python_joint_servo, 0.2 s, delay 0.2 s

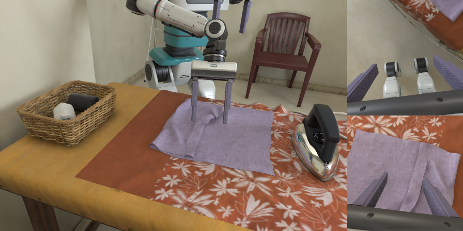R joints 87 31 -102 65 -117 67 79, 690 -308 56, 43 -27 -86, -58 -81 -3, 80. L joints 108 10 -85 96 109 -96 88, 372 -24 238, 0 0 -100, 0 -100 0, 128. Torso joints 239. Camera 1202 -699 409, -77 41 -48, 45 89 4
right.servo_j([1.520, 0.541, -1.775, 1.131, -2.038, 1.163, 1.383])
right.gripper.move(0.080)
left.servo_j([1.885, 0.168, -1.486, 1.676, 1.896, -1.670, 1.537])
left.gripper.move(0.128)
torso.move(0.239)

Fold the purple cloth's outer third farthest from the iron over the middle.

right.servo_j([1.481, 0.590, -1.813, 1.221, -2.079, 1.119, 1.459])
left.servo_j([1.882, 0.168, -1.489, 1.682, 1.891, -1.665, 1.541])
torso.move(0.242)
